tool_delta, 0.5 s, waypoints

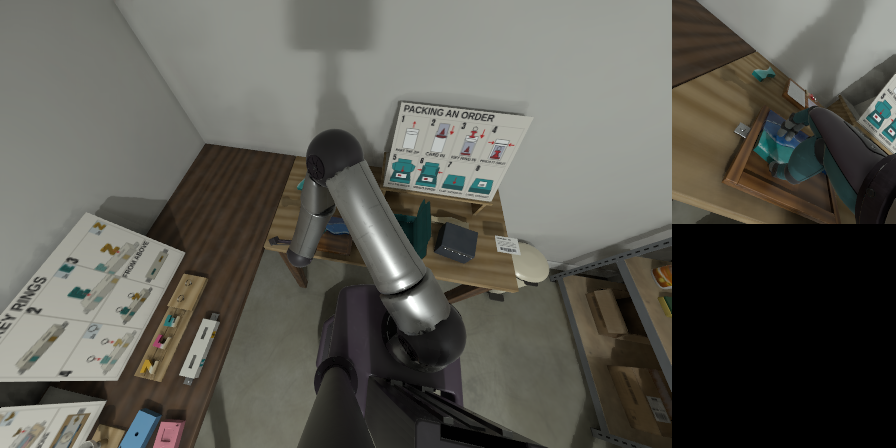R -87 792 395, 4 97 24, 19 -25 95, 42, tips 15 17 125, 24 74 126, 7 74 125, -10 43 56, -22 42 51. Base. Camera 1632, 0 88 47, 100 0 0

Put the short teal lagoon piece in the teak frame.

R521566464507505475497t500503499i500501500m500500500r500499501l500500500
